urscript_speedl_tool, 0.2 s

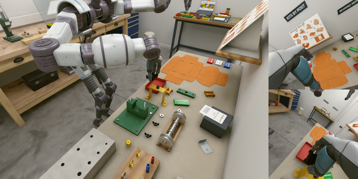R 116 496 758, 1 100 -1, 51 1 86, 49, tips 21 22 153, 34 93 155, 9 90 154. L 293 194 1154, 0 100 0, -91 0 42, 119, tips 22 14 152, 30 -130 154, 6 -130 154. Base. Camera 656, 0 63 78, 100 0 0

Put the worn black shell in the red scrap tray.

speedl(in_tool([0.010, 0.143, 0.015, 0.00, -0.02, 0.09]), a=5) # right
rq_move(181) # right
set_thumb([0.000, 0.000, 0.000]) # right
set_index([0.000, 0.000, 0.000]) # right
set_middle([0.000, 0.000, 0.000]) # right
speedl(in_tool([0.000, 0.000, 0.000, 0.00, 0.00, 0.00]), a=5) # left
rq_move(0) # left
set_thumb([0.000, 0.000, 0.000]) # left
set_index([0.000, 0.000, 0.000]) # left
set_middle([0.000, 0.000, 0.000]) # left
set_base([0.000, 0.000, 0.00])
